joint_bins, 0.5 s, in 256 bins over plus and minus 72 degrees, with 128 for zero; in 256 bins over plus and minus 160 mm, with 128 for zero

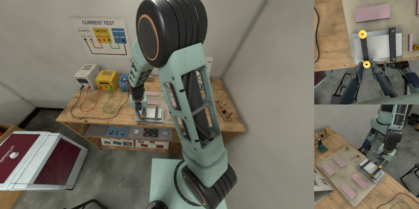R joints -36 31 0 114 0 35 30, 387 261 78, 0 0 -100, 12 -99 0, 24. Torso joints 359. Base. Camera -4 138 690, 63 3 -78, 4 -100 0

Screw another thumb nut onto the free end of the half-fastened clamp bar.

108 129 104 129 151 129 208 27 128 128 128 128
